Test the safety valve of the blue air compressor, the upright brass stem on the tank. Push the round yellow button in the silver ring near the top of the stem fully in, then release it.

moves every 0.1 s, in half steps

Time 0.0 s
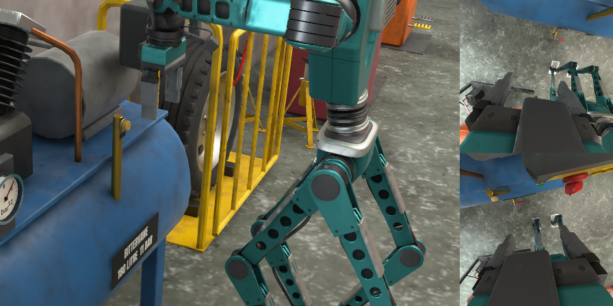C525 R484636690500600500534500594094e520591754 L478640594500600500534500594094e539581553

L500500500500500500460
L496510508503500508460
L493528522506500517460
L490544538510500526460
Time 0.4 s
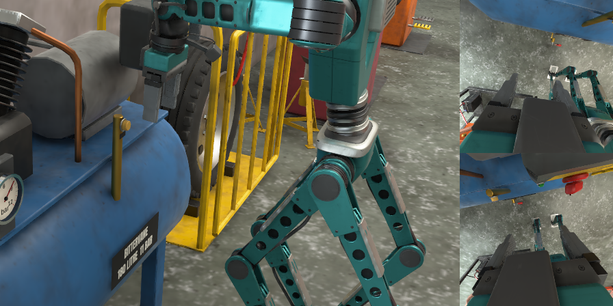C525 R484636690500600500534500594094e520591754 L477644598491600503534500594069e540580553

L489554553510498533460
L492558567511498536460
L494558577513500536460
L493556581515500535460
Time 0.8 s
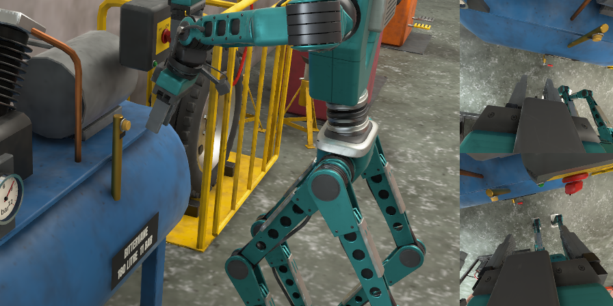C525 R484636690500600500534500594094e520591753 L475657613465593511533501594033e540581553

L493554581513500536463
L494552583512500534500
L488550585512500534500
L487546586514500538500
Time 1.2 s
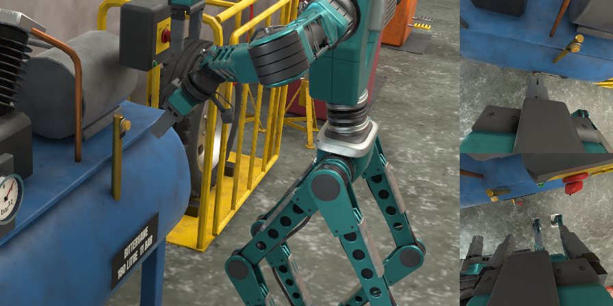C525 R484636690500600500534500594094e520591754 L473669632442579520533500594000e527597554

L487544586514500538500
L482540585514500538500
L475538584512498538500
L472532574512498538500
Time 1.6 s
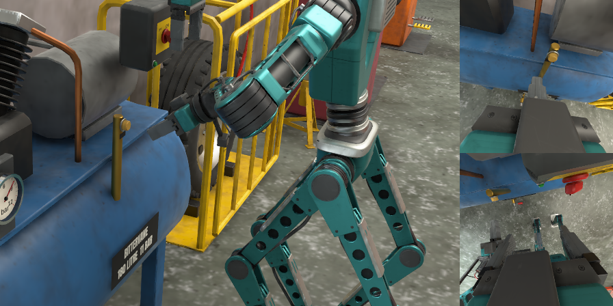C525 R484636690500600500534500594094e520591754 L469678651423557527532500595000e517624564

L466526564513500536500e489584551
L463518550512500532500e490562544
L461510538508500529500
L462506524505500519500
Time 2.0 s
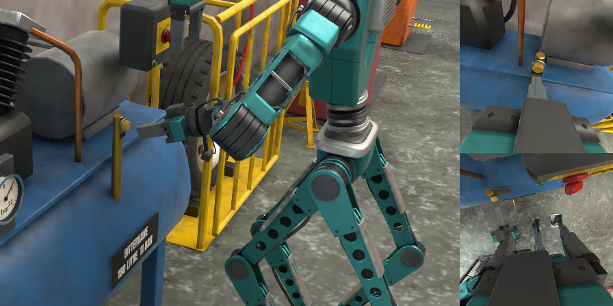C525 R484636690500600500534500594094e520592754 L461682661412536530532500595000e515640574

L467502514
L473498508
L479498506
L483500506
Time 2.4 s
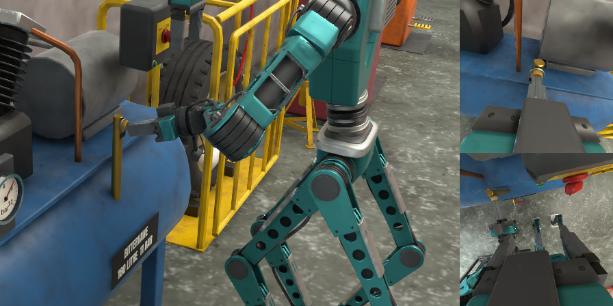C525 R484636690500600500534500594094e520592754 L456682663411535530532500595000e514641576

L485500505
L487500505
hold
hold
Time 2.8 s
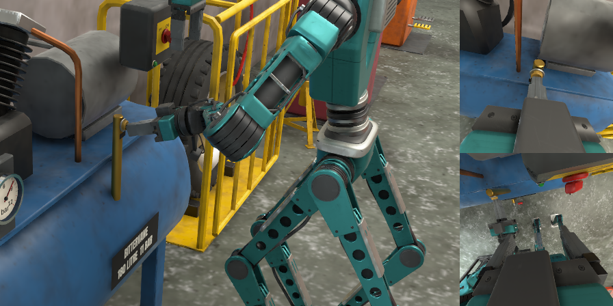C525 R484636690500600500534500594094e520592753 L456682663411535530532500595000e514642577

L501498497
L517496488500500500540
L538490469500500500540
L554484455500500500540
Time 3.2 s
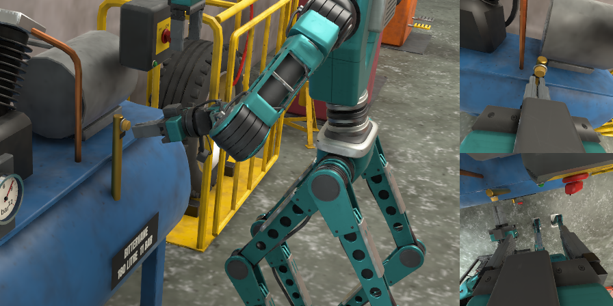C525 R484636690500600500534500594094e520592753 L461680658411534530532500595011e516640573

L557476441500500500540e524446449
L553468434500500500540
L544468435501500502540
L537472444500500500540
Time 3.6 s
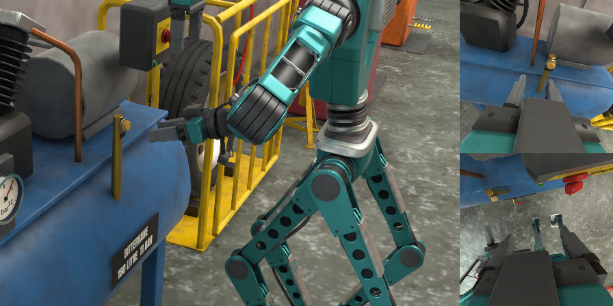C525 R484636690500600500534500594094e520592754 L473674644411534530532500595047e522626562

L524478459500500500540
L514486474500500500540
L506494487500500500533
L501498496
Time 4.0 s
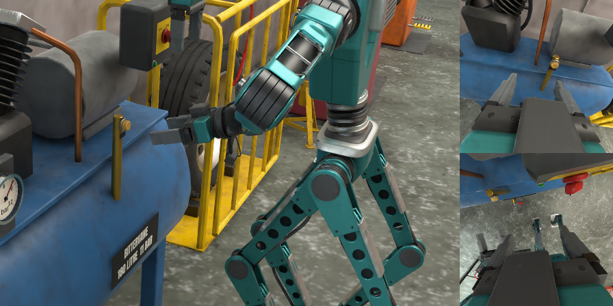C525 R484636690500600500534500594094e520592754 L475671639411534531533500595083e524617558

hold
hold
hold
hold
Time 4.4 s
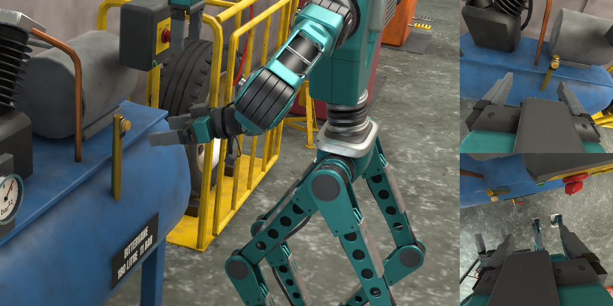C525 R484636690500600500534500594094e520592753 L475671639411534531532500595093e524617558

hold
hold
hold
hold
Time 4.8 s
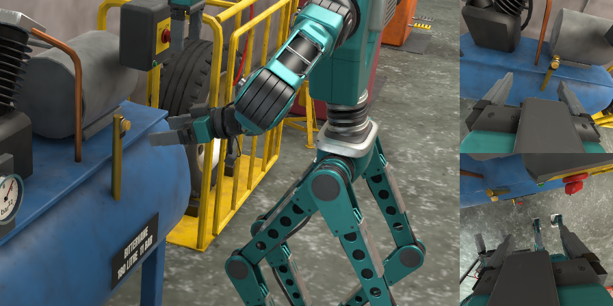C525 R484636690500600500534500594094e520592753 L475671639411534531532500595093e524617558

done
